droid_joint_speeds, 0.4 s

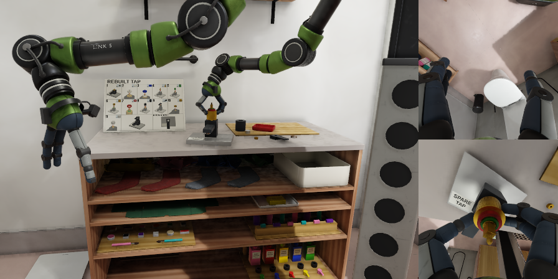R joints 4 22 67 38 -75 107, 633 -195 122, 0 0 -100, -46 -89 0, 38, tips 0 -27 128, 12 28 130, -12 28 130. L joints 41 32 52 -27 -114 -45, 443 593 129, 0 0 -100, -100 0 0, 126, tips 0 75 145, 12 -74 147, -12 -74 147. Torso joints 782. Base. Camera -142 906 344, 56 -79 -24, -81 -58 1

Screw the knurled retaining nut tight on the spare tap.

[-0.01, -0.03, 0.05, -0.05, 0.08, 0.17, 0.82, 0.000, -0.004, 0.002, 0.000, 0.000, 0.000, 0.000, 0.000, 0.000, 0.00, 0.00, 0.00, 0.00, 0.00, 0.00, 0.00, 0.000, 0.000, 0.000, 0.000, 0.000, 0.000, 0.000, 0.000, 0.000, 0.000, 0.000, 0.000, 0.000]
